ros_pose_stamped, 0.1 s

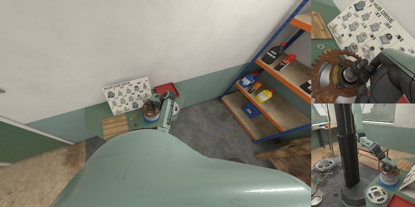R 600 -133 143, 1 0 -100, 80 60 1, 0, tips 23 42 129, 25 69 131, 8 53 80, -13 49 71. Base. Head -14 58. Camera 97 -17 993, 52 -13 -84, -24 -97 0
pose: {position: {x: 0.6002, y: -0.1333, z: 0.1434}, orientation: {x: 0.448, y: 0.894, z: 0.003, w: 0.005}}
gripper: {position: 0.0000}
thumb: {thumb_x: 0.0228, thumb_y: 0.0418, thumb_z: 0.1286}
index: {index_x: 0.0249, index_y: 0.0691, index_z: 0.1310}
middle: {middle_x: 0.0082, middle_y: 0.0526, middle_z: 0.0795}
ring: {ring_x: -0.0130, ring_y: 0.0490, ring_z: 0.0712}
base: {forward: 0.0000, left: 0.0000, turn_left: 0.000}
head: {pan: -0.243, tilt: 1.006}

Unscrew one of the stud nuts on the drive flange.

pose: {position: {x: 0.6007, y: -0.1314, z: 0.1423}, orientation: {x: 0.291, y: 0.957, z: 0.003, w: 0.004}}
thumb: {thumb_x: 0.0230, thumb_y: 0.0493, thumb_z: 0.1245}
index: {index_x: 0.0263, index_y: 0.0605, index_z: 0.1265}
middle: {middle_x: 0.0082, middle_y: 0.0526, middle_z: 0.0769}
ring: {ring_x: -0.0129, ring_y: 0.0497, ring_z: 0.0693}
